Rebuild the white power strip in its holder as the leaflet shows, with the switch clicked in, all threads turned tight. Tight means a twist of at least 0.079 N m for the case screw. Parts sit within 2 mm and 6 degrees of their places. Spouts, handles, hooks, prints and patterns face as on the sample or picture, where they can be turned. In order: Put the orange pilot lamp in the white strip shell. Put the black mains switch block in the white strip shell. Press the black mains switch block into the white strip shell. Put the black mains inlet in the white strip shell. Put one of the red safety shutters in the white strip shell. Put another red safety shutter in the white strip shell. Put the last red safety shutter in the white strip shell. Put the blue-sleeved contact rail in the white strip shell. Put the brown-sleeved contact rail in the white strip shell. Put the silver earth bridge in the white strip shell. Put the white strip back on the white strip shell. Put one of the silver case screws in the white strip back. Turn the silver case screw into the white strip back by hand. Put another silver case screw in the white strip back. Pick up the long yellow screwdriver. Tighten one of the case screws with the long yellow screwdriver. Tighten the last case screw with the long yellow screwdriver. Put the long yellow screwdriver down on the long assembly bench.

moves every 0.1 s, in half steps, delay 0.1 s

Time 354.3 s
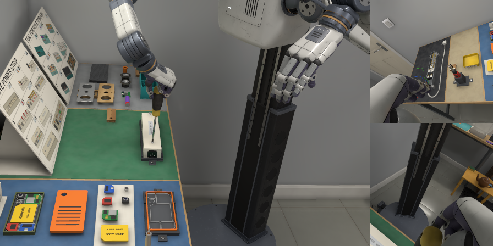C529 R497654564491596525596502529014t516527624i516568625m506545563r490543556l478541551e460587616 L570595466500600500579500562096t515512623i521394624m504394625r487393622l472396602e655591501

R492504497500584500500
R490502497500604500500
R488502497500616500500e467496611
R486502502498622500500e470484622
R488502503498620500500e477472613
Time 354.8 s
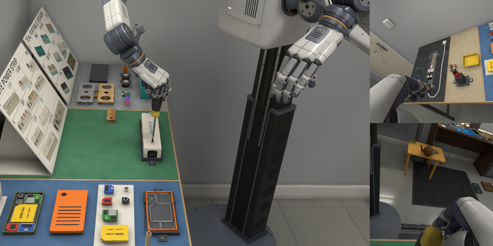C529 R495655563511596525587502451014t516527624i515568625m506545563r490543556l478541551e452586639 L570595466500600500579500562096t515512623i521394624m504394625r487393622l472396602e655591501

R493502505498604500500e484462590
R494502503500584500500e490454555
R492502503500572500500
R494502503500568500500
R497502506500564500500e500490532
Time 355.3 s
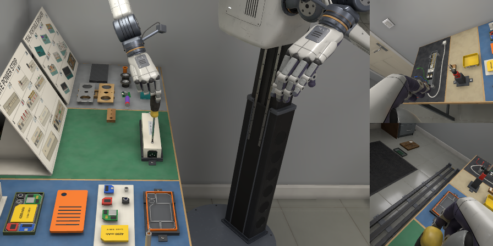C529 R494655563525596510528502404014t516527624i515568625m506545563r490543556l478541551e450576654 L570595466500600500579500562096t515512623i521394624m504394625r487393622l472396602e655591501

R499502506500562500500
R499502506500562500500
R497502506500568500500
R497504506500582500500
R497504506500594500500
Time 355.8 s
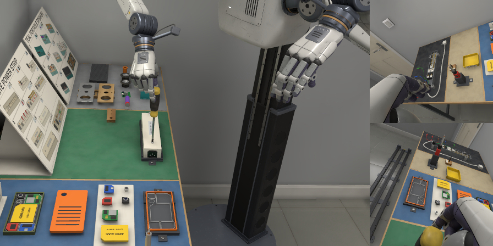C529 R494655564527596495475502403014t516527624i515568625m506545563r490543556l478541551e451586662 L570595466500600500579500562096t515512623i521394624m504394625r487393622l472396602e655591501

R499502508500608500500e519586476
R501502510500616502500e521582437
R503502508500612502500e524578415
R505502507500600502500e530572408
R503502506502572500500
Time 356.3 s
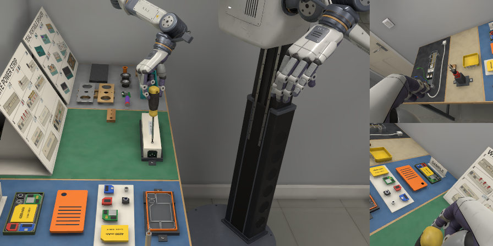C529 R493655565515596477414502450014t515527624i515568625m506545563r490543556l478541551e455602654 L570594466500600500579500562096t515512623i521394624m504394625r487393622l472396602e655591501

R502502504502548500500
R500502502502526500500
R502502502502510502500
hold
hold
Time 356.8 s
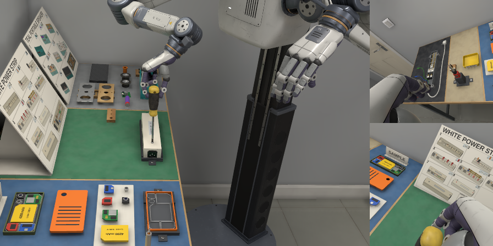C529 R493655566506596473401502485014t516527624i515568625m506545563r490543556l478541551e460610643 L570595466500600500579500562096t515512623i521394624m504394625r487393622l472396602e655591501

hold
R498496500
R498490500500498500500t500524492
R498484498500488500500
R500484496500474500500
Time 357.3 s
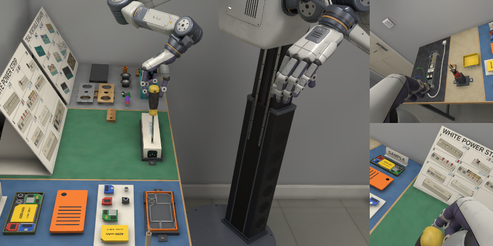C529 R493654566505596473401501484014t515527624i515568625m506545563r490543556l478541551e460610643 L570595466500600500579500562096t515512623i521394624m504394625r487393622l472396602e655591501

R499488494500448500500e475454547
R499496492500422500500e470440572
R497498492500398500500e472426588
R499500492500386500500e477422581
R501498490500384500500e481420559
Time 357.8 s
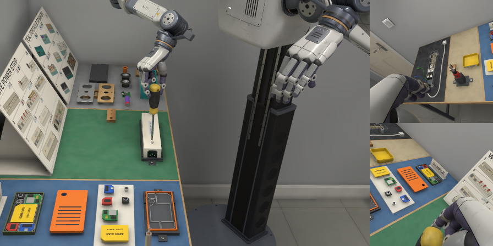C529 R494652564519597482426502433014t514527624i515568625m506545563r490543556l478541551e454599655 L570595466500600500579500562096t515512623i521394624m504394625r487393622l472396602e655591501

R503498490498392500500e485424526
R503496490496406498500e485414494
R501496490496422498500e487414473
R499498492498436500500e491420457
R501498494500440500500e495448458
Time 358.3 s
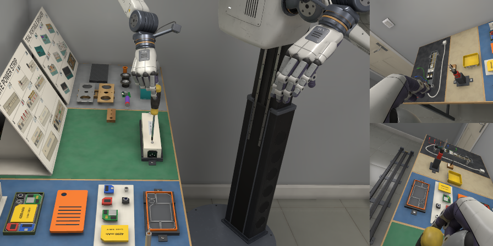C529 R495652563526596499495501400014t514527624i515568625m506545563r490543556l478541551e450580660 L570595466500600500579500562096t515512623i521394624m504394625r487393622l472396602e655591501

R502498496500440500500
R504498496498436500500t503524492e502536482
R505500495498430500500e506576483
R506500497498426498500
R506500497500412498500
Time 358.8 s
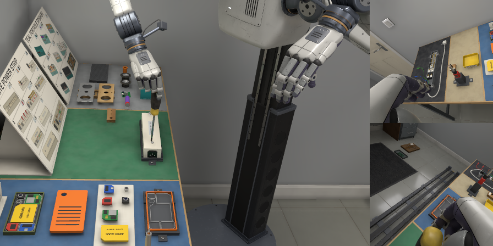C529 R495652562522597514552500415014t514527624i515567625m506545563r490543556l478541551e451583651 L570595466500600500579500562096t515512623i521394624m504394625r487393622l472396602e655591501

R507498495498394500500
R509498493498380500500
R507498495498376498500
R506500497500384498500e536502379
R504500500500396500500
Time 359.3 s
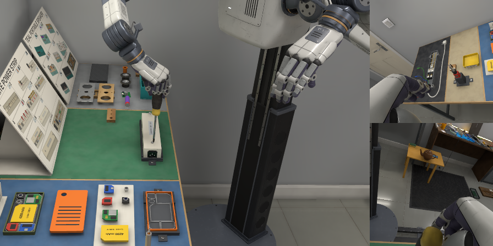C529 R496652562506597524598498482014t514527624i515567625m506545563r490543556l478541551e455589632 L570595466500600500579500562096t515512623i521394624m504394625r487393622l472396602e655591501

R502500500500422502500
R502500500500446502500e522484447
R500500500500474502500
hold
hold
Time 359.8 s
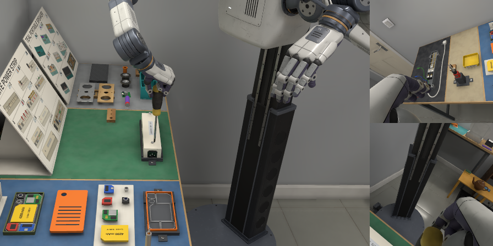C529 R496652561494597524595498531014t514527624i515567625m506545563r490543556l478541551e461587615 L570595466500600500579500562096t515512623i521394624m504394625r487393622l472396602e655591501

R498500502500500500500
hold
R500500500
R500500500
R498500504
R495502511
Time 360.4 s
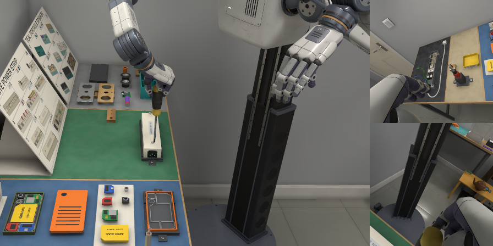C529 R496652562494597524595498531014t514527624i515567625m506545563r490543556l478541551e461587615 L570595466500600500579500562096t515512623i521394624m504394625r487393622l472396602e655591501

R492502517
R492504519
R494504515
R497506508
R500510502
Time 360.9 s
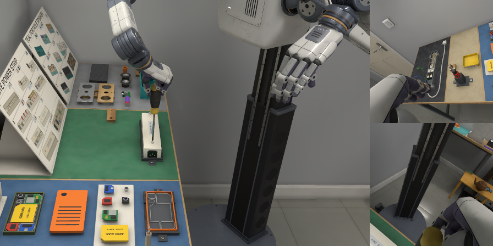C529 R494653565494597524595498531014t514527624i515567625m506545563r490543556l478541551e459587618 L570595466500600500579500562096t515512623i521394624m504394625r487393622l472396602e655591501

R502512500500502500500
R500510500500506500500e500500498
R498506500500514500500
R498502500500528500500
R500502502500542500500
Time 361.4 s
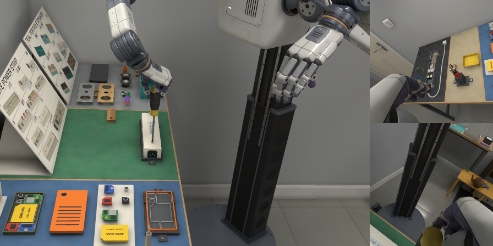C529 R494655565496597525597498522014t515527624i515567625m506545563r490543556l478541551e459588620 L570595466500600500579500562096t515512623i521394624m504394625r487393622l472396602e655591501

R500502500500552500500
R498502500500558500500e480502557
R498502500500562500500
R498502502500564500500
R500502502500562498500e483498564
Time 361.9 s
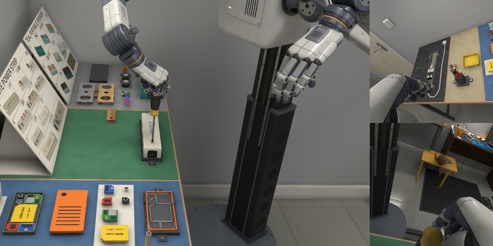C529 R495655565506597525598499480014t515527624i515567625m506545563r490543556l478541551e455588630 L570595466500600500579500562096t515512623i521394624m504394625r487393622l472396602e655591501

R500502502498562498500
R500502500498562500500
R500502500500564500500
R500502500500562500500e492486555
R500502502500562500500
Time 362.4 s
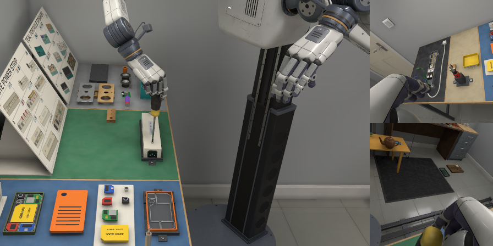C529 R495655565519597517571498430014t514527624i515567625m506545563r490543556l478541551e451587648 L570595466500600500579500562096t515512623i521394624m504394625r487393622l472396602e655591501

R498504502500562500500
R500504502500562500500
R500504500500562500500
R500504500500562500500
R500504502500562500500e501498530
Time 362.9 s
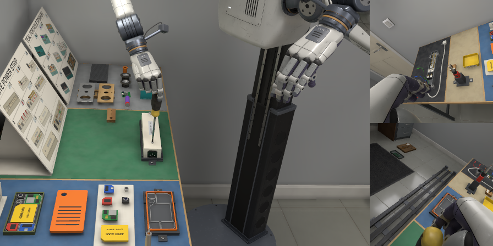C529 R495655565525597506528499404014t512527624i515568625m506545563r490543556l478541551e450581658 L570595466500600500579500562096t515512623i521394624m504394625r487393622l472396602e655591501

R502504502500562500500t506524493
R500504502500564502500
R498504500500558502500
R496504498500546502500t509524493
R496504496500532500500
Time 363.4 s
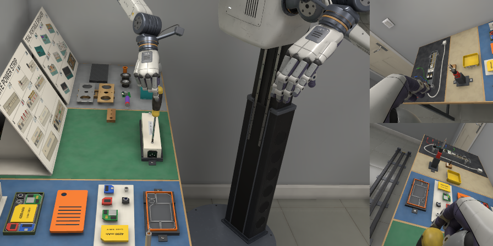C529 R496655565525597495485499401014t510527624i516567625m506545563r490543556l478541551e452587664 L570595466500600500579500562096t515512623i521394624m504394625r487393622l472396602e655591501

R500500498500498500500
Rt511525492
hold
hold
R498500500
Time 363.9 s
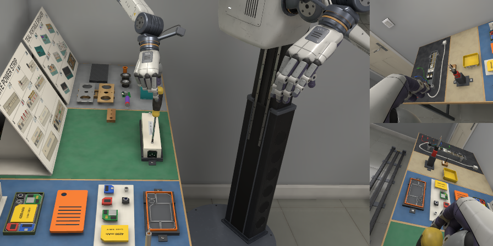C529 R496655565525597495483499401014t512526624i516567625m506545563r490543556l478541551e452589664 L570595466500600500579500562096t515512623i521394624m504394625r487393622l472396602e655591501

hold
R498500500500500500500t510525492
R498500500500496500500
R498500500500486500500
R498500500500476498500
R498498500500474498500
R496498498498478498500
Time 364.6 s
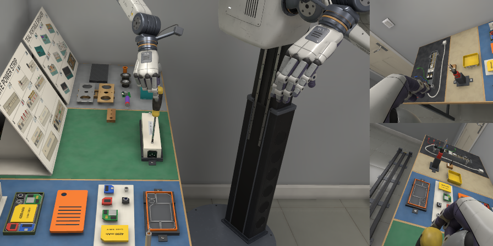C529 R496655565526596498494499400015t515526624i515567625m506545563r490543556l478541551e451585663 L570595466500600500579500562096t515512623i521394624m504394625r487393622l472396602e655591501

R498496498498482498500
R498496500500488500500e497478488
R500494500500488500500
R500494500500488500500
R500496500500490500500
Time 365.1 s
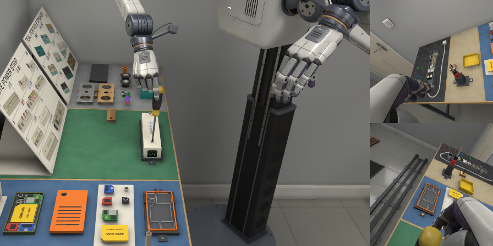C529 R495654565527596500508498400014t518526624i515567625m506545563r490543556l478541551e450580661 L570595466500600500579500562096t515512623i521394624m504394625r487393622l472396602e655591501

R500496500502492500500
hold
Rt502525492i504477492
hold
hold
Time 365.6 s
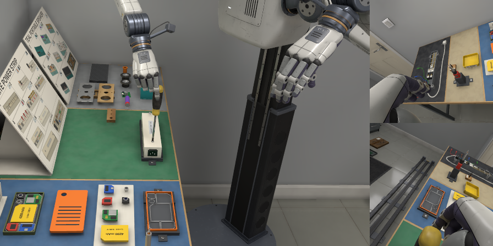C529 R495654565527596502513499401014t519526624i515567625m506545563r490543556l478541551e450579660 L570595466500600500579500562096t515512623i521394624m504394625r487393622l472396602e655591501

R502500500500502500500
R502500500500506500500t501525492
R500502502500508500500
R500504502500510500500
R500504502500508500500t499525492i504476491
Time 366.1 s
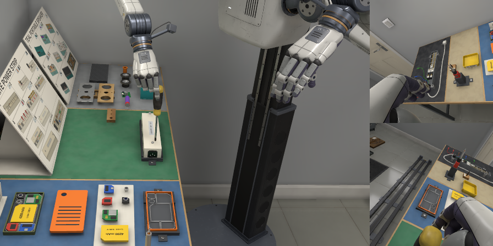C529 R495654565527596501508498400014t519526624i515567625m506545563r490543556l478541551e450580661 L570595466500600500579500562096t515512623i521394624m504394625r487393622l472396602e655591501

R500500500500508500500
R500498500500510500500
R500496500500512500500
R500496500500510500500
R500496500500508500500
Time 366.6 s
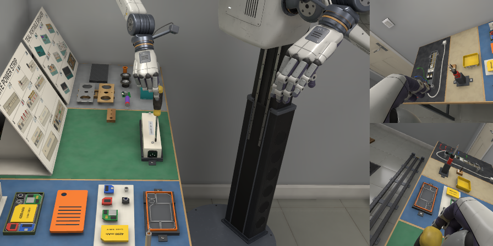C529 R496654565527596499501498400014t518526624i515567625m506545563r490543556l478541551e451582662 L570595466500600500579500562096t515512623i521394624m504394625r487393622l472396602e655591501

hold
Rt499525492
hold
hold
R500494500
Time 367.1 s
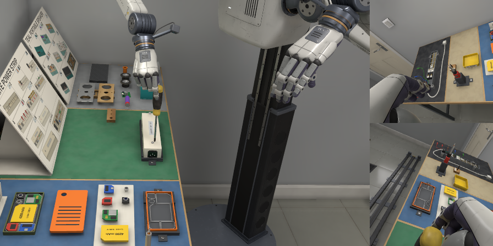C529 R496654565527596498498498400014t516526624i515567625m506545563r490543556l478541551e451583663 L570595466500600500579500562096t515512623i521394624m504394625r487393622l472396602e655591501

R500488500
R500484500
R500486500
R500490500
hold
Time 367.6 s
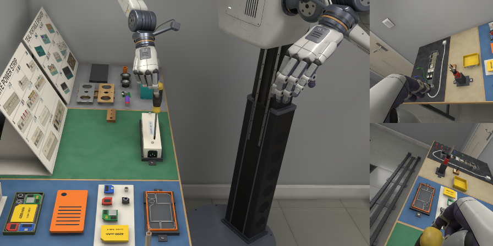C529 R495651565527596498498498400014t515526624i515567625m506545563r490543556l478541551e451581663 L570595466500600500579500562096t515512623i521394624m504394625r487393622l472396602e655591501

hold
hold
B498497500
B492488500
B484475500
B476462500
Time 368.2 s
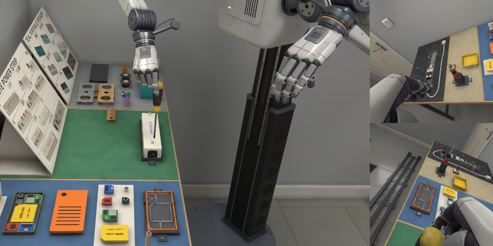C529 R495651567527596499498499400014t515526624i515567625m506545563r490543556l478541551e451581665 L570596467500600501579500562096t515512623i521394624m504394625r487393622l472396602e655591503

B471453500
B468448500
B467448500
B470453500
B476462501
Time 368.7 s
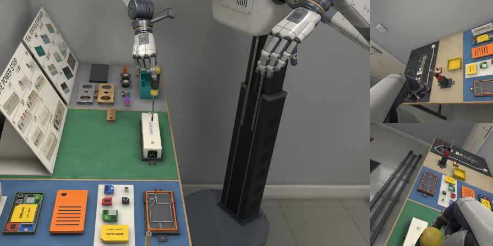C529 R492651600527596498498498400014t515526624i515567625m506545563r490543556l478541551e447581698 L566594501500600500579500562096t515512623i521394624m504394625r487393622l472396602e652591535

B484473501
B492487500
hold
R501502492
hold
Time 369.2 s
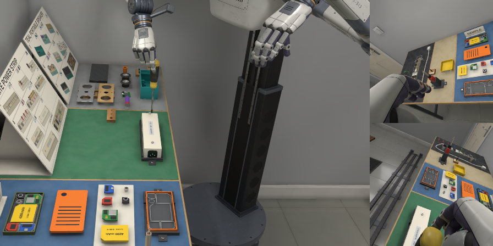C529 R491651608527596498498498400014t515526624i515567625m506545563r490543556l478541551e446581706 L565595509500600500579500562096t515512623i521394624m504394625r487393622l472396602e651591544

hold
hold
hold
hold
hold
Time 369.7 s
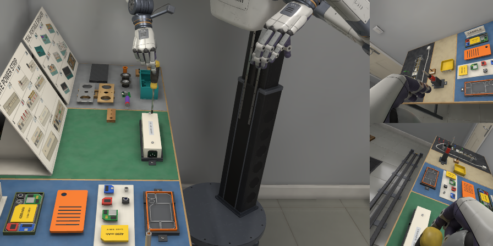C529 R491651608527596498498498400014t515526624i515567625m506545563r490543556l478541551e446581706 L565594509500600500579500562096t515512623i521394624m504394625r487393622l472396602e651591544

hold
hold
R500500502500490500500
R498500504500478500500
R498500502500460500500
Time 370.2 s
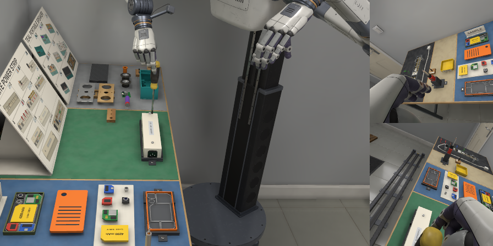C529 R491651608527596499502499400014t515526624i515567625m506545563r490543556l478541551e446581706 L566595509500600500579500562096t515512623i521394624m504394625r487393622l472396602e651591544

R498500498500446500500
R500500496500434500500e501526474
R500498498500420500500e506566469
R502500504500410498500
R502498504500398498500
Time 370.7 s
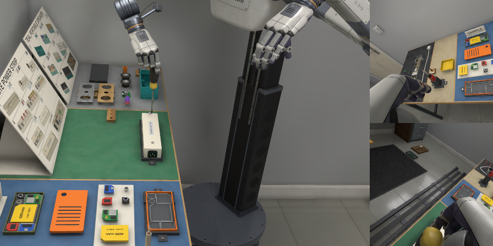C529 R491651609523596515557499418014t515526624i515567625m506545563r490543556l478541551e446587697 L566595508500600500579500562096t515512623i521394624m504394625r487393622l472396602e651591544

R502500504500388500500
R504500502500384500500e517508385
R504500504500384500500
R504498504500392500500
R503500506500406502500e526490412
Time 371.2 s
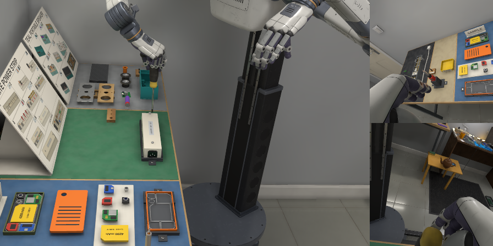C529 R491651610503596527600498496014t515526624i515567625m506545563r490543556l478541551e451590672 L566595508500600500579500562096t515512623i521394624m504394625r487393622l472396602e651591543

R501500506500432502500e520480431
R498500504500456502500
R498500502500478502500
hold
R500500500
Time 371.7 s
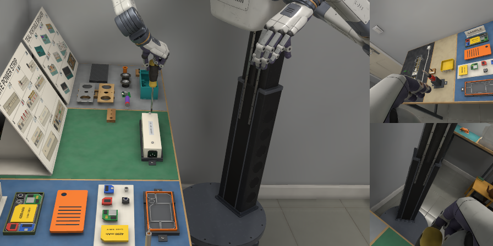C529 R490651611493596526595499531014t515526624i515567625m506545563r490543556l478541551e454587663 L566595508500600500579500562096t515512623i521394624m504394625r487393622l472396602e651591544

hold
hold
R499500506
R495502511
R493504513
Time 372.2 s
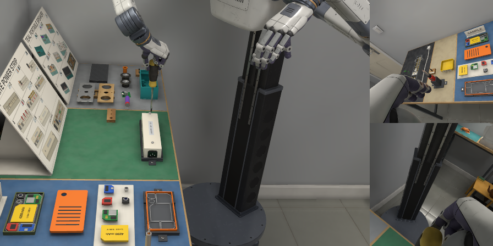C529 R490651612493596526595499531014t515526624i515567625m506545563r490543556l478541551e453587664 L566595508500600500579500562096t515512623i521394624m504394625r487393622l472396602e651591544

R495508509
R496512504
R498514500500502500500
R500510498500514500500
R500506500500528500500e491498523
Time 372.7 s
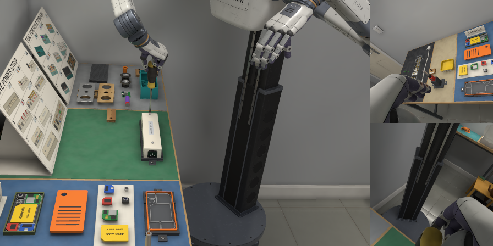C529 R489653613493596526596499529014t515526624i515567625m506545563r490543556l478541551e453589665 L566595508500600500579500562096t515512623i521394624m504394625r487393622l472396602e651591544

R496504502500554500500
R492504503500580500500
R493506505500604498500e473506610
R493506507500616498500e476500624
R495504509500624500500e482490635
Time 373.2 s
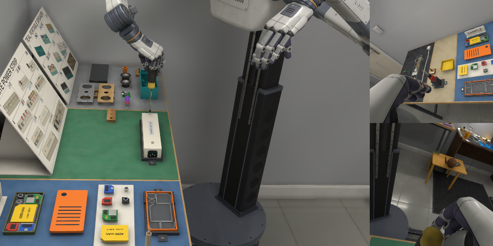C529 R489653613511596525593499463014t515526624i515567625m506545563r490543556l478541551e448588684 L565595508500600500579500562096t515512623i521394624m504394625r487393622l472396602e651591544

R497506508500624500500e489482632
R499506506500608500500e496478603
R498504504498590498500e498464573
R498506504500578500500
R498506504500572500500e500460532
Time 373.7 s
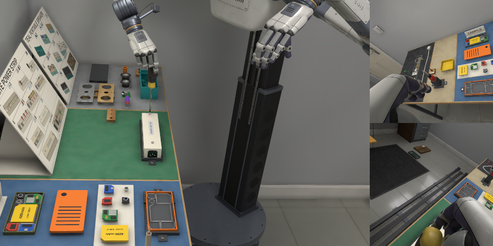C529 R489654614525596509534499406014t515526624i515567625m506545563r490543556l478541551e446582706 L566594509500600500579500562096t515512623i521394624m504394625r487393622l472396602e651591544

R503504506500566498500
R505504505498562498500
R505504505500560500500
R502504504500568500500
R500504504500582500500
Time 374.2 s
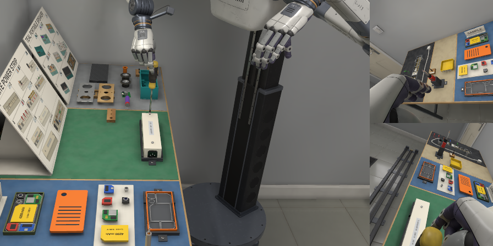C529 R490654614527596496488499401014t515526624i515567625m506545563r490543556l478541551e447582712 L566595509500600500579500562096t515512623i521394624m504394625r487393622l472396602e651591544

R502504504500594500500e518580496
R504504504500606502500
R506504501500616502500e517594420
R506504499498614500500
R504502500500600500500
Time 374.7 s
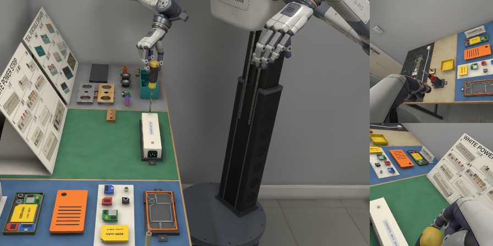C529 R490654614513596476414499449014t515526624i515567625m506545563r490543556l478541551e452606703 L566594509500600500579500562096t515512623i521394624m504394625r487393622l472396602e651591544

R504502500500576502500e530564412
R504502502502550502500
R502502502502526502500
hold
R500502500500502500500
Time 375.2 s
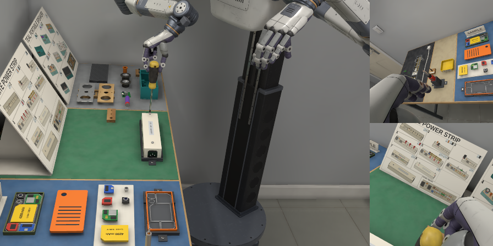C529 R490654614503596473401499486014t515526624i515567625m506545563r490543556l478541551e457615691 L566595508500600500579500562096t515512623i521394624m504394625r487393622l472396602e651591544

hold
hold
R500498500
R500492500500498500500
R498486500500488500500
R498484498500474500500
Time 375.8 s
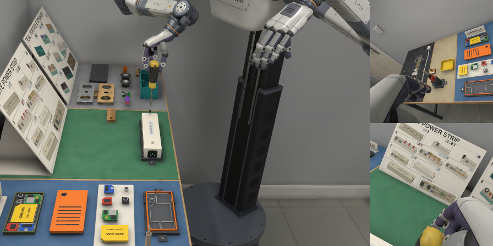C529 R490653614503596473401499485014t515526624i515567625m506545563r490543556l478541551e457615691 L565595508500600500579500562096t515512623i521394624m504394625r487393622l472396602e651591544

R496488498500448500500
R496494496500422500500e466430587
R494498497500398500500
R496500496502384498500
R495500495500386498500e484410570
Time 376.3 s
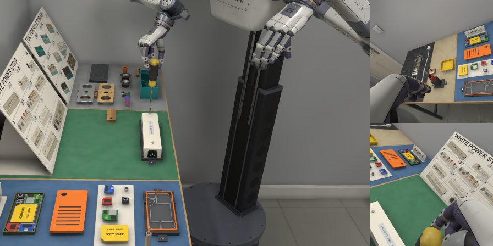C529 R490652614519597483432500426014t515526624i515567625m506545563r490543556l478541551e450599709 L565595509500600500579500562096t515512623i521394624m504394625r487393622l472396602e651591544

R497498492498394498500
R497496490498408498500
R499496492498420498500e483420476
R499496492500430498500t503526491i504477492
R497498494500436500500
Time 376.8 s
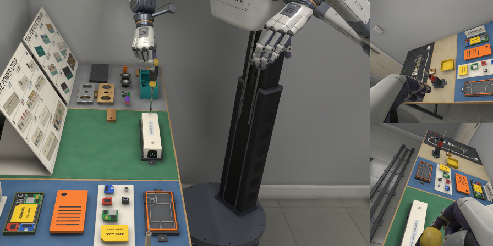C529 R490651613527596498495500400014t515526624i515567625m506545563r490543556l478541551e447583712 L565595508500600500579500562096t515512623i521394624m504394625r487393622l472396602e651591544

R497500492500434500500e494488462
R501500492500430500500e500536466
R503500494500426500500e504566467
R505498495500418498500
R505500495500402498500
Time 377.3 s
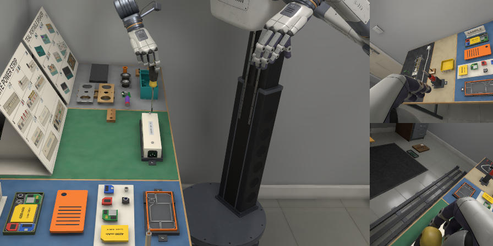C529 R490651612523596513550500413014t515527624i518567625m506545563r490543556l478541551e446583703 L565595508500600500579500562096t515512623i521394624m504394625r487393622l472396602e651591544

R507498493500386500500
R509500491498376500500
R509498493500380500500e523500372
R507500495500390502500t505525491e528492380
R506500499500406502500e527484404
